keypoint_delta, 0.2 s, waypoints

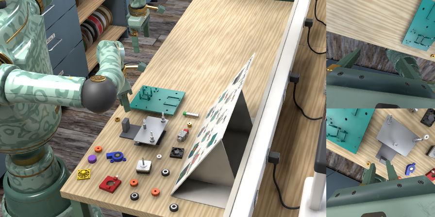R -187 949 1252, 10 99 4, 40 0 -92, 30. L -139 904 1590, 1 100 0, -29 0 -96, 110. Base. Camera 1055, -4 61 79, 100 6 0

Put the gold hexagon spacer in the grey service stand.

R480512539480500498484501490 L500500500 B500500500
